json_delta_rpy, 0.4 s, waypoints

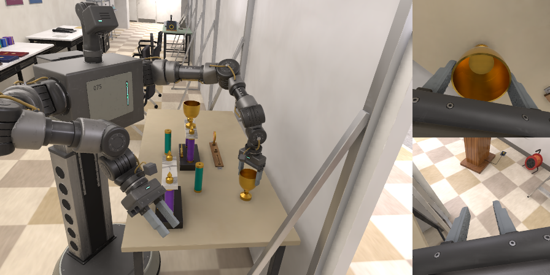R 616 -287 269, 82 -4 -57, 11 -97 22, 40. L 624 268 107, 1 0 -100, -95 32 -1, 84. Base. Camera 930 -713 786, -42 79 -45, 86 50 7

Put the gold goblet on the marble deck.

{"right": {"position": {"x": 0.1, "y": 0.0, "z": 0.0}}, "left": {"position": {"x": -2.6, "y": -2.2, "z": 21.9}, "rotation": {"roll": 0.0, "pitch": 0.2, "yaw": 0.2}, "grip": 0.67}}
